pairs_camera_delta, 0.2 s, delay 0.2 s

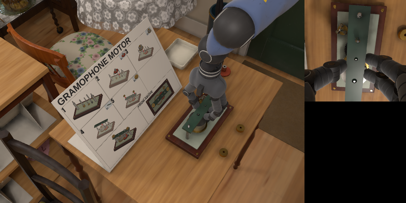R 163 21 942, 4 58 81, 80 47 -37, 27, tips 0 -25 177, 15 25 178, -15 25 178. Base. Camera 882, -4 -58 -81

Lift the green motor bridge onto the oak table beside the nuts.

position x=+0 y=-17 z=-26 grip=-15 thumb thumb_x=+0 thumb_y=+12 thumb_z=-4 index index_x=+0 index_y=-11 index_z=-3 middle middle_x=+0 middle_y=-10 middle_z=-3 | base forward=+0 left=+0 turn_left=+0.0
